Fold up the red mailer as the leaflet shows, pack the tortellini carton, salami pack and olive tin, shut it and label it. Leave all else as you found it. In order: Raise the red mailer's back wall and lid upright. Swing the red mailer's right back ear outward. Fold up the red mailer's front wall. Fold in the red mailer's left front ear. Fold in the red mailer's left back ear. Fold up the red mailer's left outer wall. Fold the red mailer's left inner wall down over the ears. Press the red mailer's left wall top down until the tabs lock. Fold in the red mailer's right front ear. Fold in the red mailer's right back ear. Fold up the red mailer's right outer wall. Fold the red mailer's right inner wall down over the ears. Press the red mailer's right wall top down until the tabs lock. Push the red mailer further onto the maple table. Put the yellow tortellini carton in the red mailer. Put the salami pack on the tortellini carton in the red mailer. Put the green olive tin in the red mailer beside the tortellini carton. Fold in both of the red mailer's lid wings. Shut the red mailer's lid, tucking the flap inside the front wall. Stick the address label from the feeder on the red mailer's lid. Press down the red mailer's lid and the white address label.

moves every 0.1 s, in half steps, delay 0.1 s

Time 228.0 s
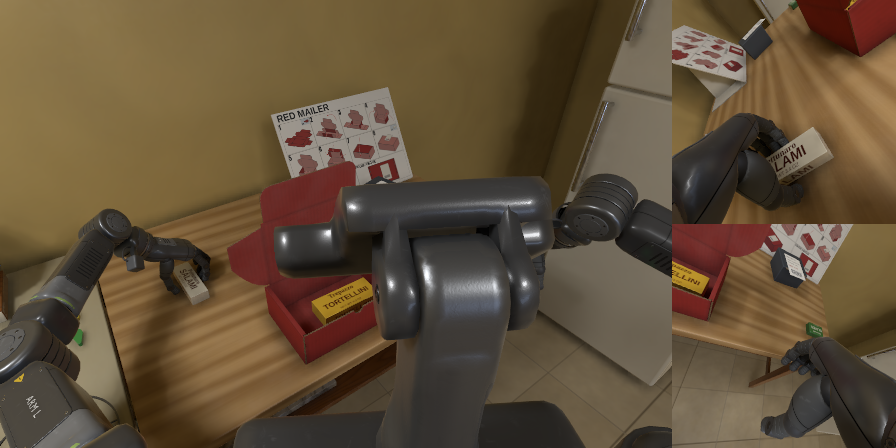C535 R581626387501600493481507598074t515502624i522591625m504591625r487592622l473592608e645596319 L415659424506600504420507440050t515486625i521421625m504421625r488421621l473418609e396613334

Lt500496500i500505500m500505500r500505500l500504500
Lt500496500i500505500m500505500r500505500l500504500
Lt500496500i500505500m500505500r500505500l500504500
Lt500496500i500505500m500505500r500505500l500504500
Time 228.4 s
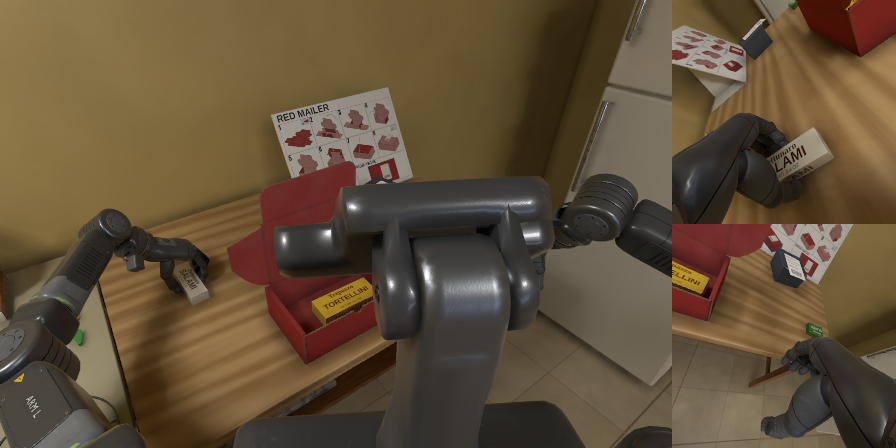C535 R581626387501600493481507598074t515502624i522591625m504591625r487592622l473592608e645596319 L415659424506600504420507440039t515482625i521427625m504428625r488427621l473424609e396613334

Lt500495500i500505500m500505500r500505500l500504500
Lt500498500i500501500m500501500r500506500l500506500
Lt500491498i500503499m500501499r500501500l500506500
Lt501484497i500506499m500502499r500502500
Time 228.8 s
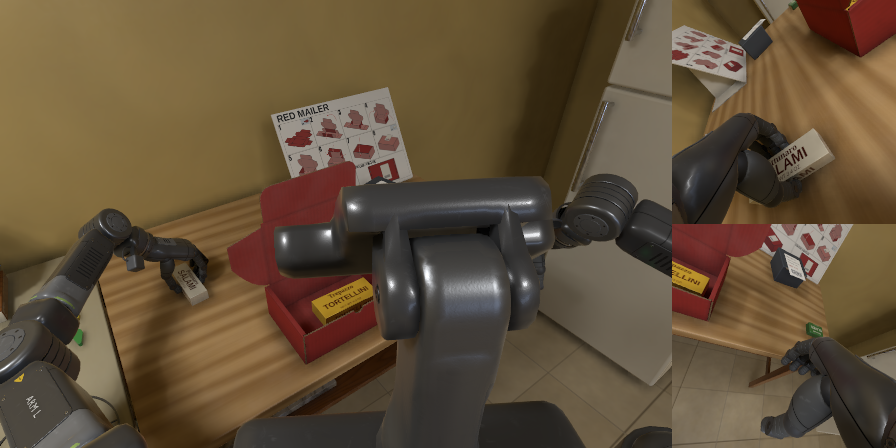C535 R581626387501600493481507598074t515502624i522591625m504591625r487592622l473592608e645596319 L415659424506600504420507440037t516481625i521429625m504429626r487431622l473430609e396613334

Lt501481496i500508498m500504499r500502499
Lt500483496i500509498
Lt500482496i500511497m500506498r500503499l500502500
L500494500
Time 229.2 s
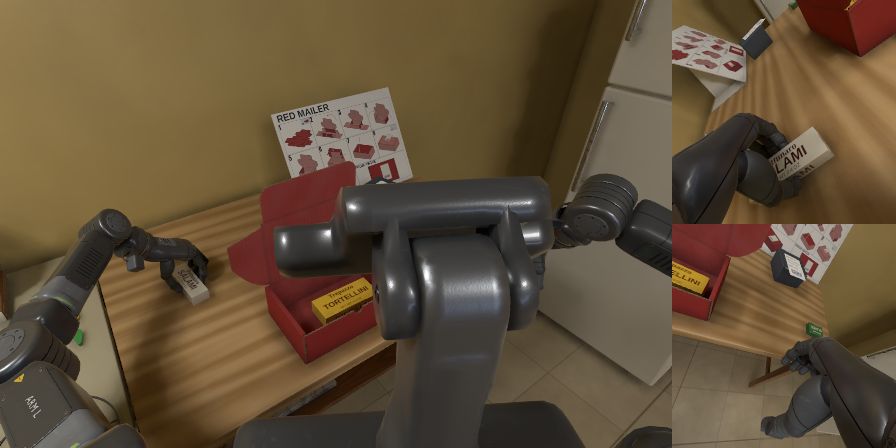C535 R581626387501600493481507598074t515502624i522591625m504591625r487592622l473592608e645596319 L415659424506600504420507440035t516479624i521430625m504430625r487430622l473432609e396613334

L500488500t499482496i499510498
L501480499
L500474497
L500466497
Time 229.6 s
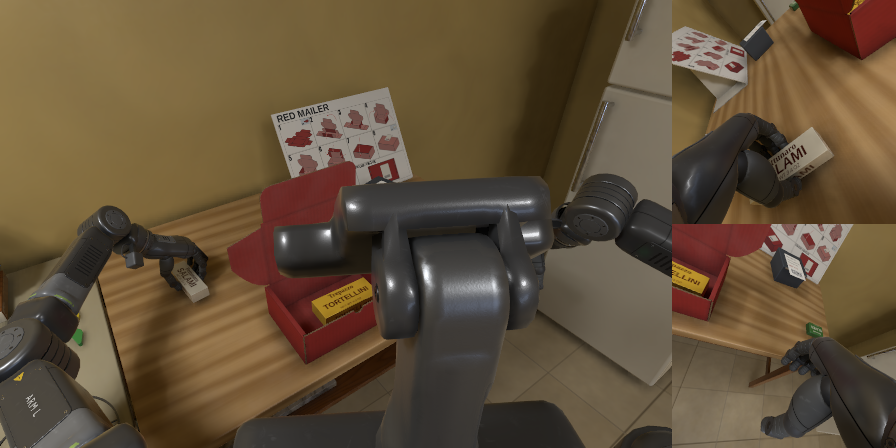C535 R581626387501600493481507598074t515502624i522591625m504591625r487592622l473592608e645596319 L415656424506600504420507440034t516479624i520430625m504430625r487431622l472433609e396612334

L500456497
L501460499
L501478499
hold
